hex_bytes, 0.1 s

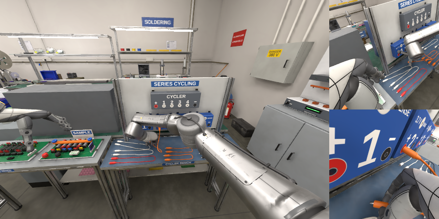R -90 554 585, -7 97 22, 91 -3 42, 0, tips 18 40 121, 19 63 122, 7 47 76, -11 44 68. L -433 281 332, 33 94 -10, -26 -1 -96, 104, tips 9 10 133, 25 -112 135, 6 -113 135, -11 -113 131. Base. Camera 1341, 0 44 90, 100 0 0

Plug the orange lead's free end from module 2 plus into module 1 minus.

8007AD75E8318578B8FFF8008008008008008008018017E9800800800800800800800800800000800800800800800800800800800800800800800800800
